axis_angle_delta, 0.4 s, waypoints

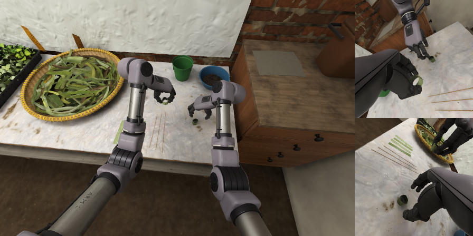R 615 -21 78, 0 0 -100, 9 100 0, 58, tips 15 10 125, 24 83 126, 5 83 125, -11 40 66, -27 38 60. L 616 150 161, 0 0 -100, -42 91 0, 23, tips 15 -27 124, 22 -65 125, 5 -65 125, -12 -41 59, -27 -38 54. Base. Head 11 60. Camera 225 13 711, 49 10 -87, 20 -98 0

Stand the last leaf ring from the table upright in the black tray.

right position: -0.4 1.2 -4.3; gripper: 4.9; thumb: 0.0 0.6 0.0; index: 0.0 -0.5 0.0; middle: 0.0 -0.6 0.0; ring: 0.0 0.0 0.0; little: 0.0 0.0 -0.1
left position: 0.0 0.0 0.0; rotation: 0.38 0.89 0.25 0.1; gripper: 0.9; thumb: 0.1 -0.5 -0.1; index: 0.0 0.3 -0.1; middle: 0.0 0.2 -0.1; ring: 0.0 0.0 0.0; little: 0.0 0.0 0.0
base: 0.0 0.0 0.0
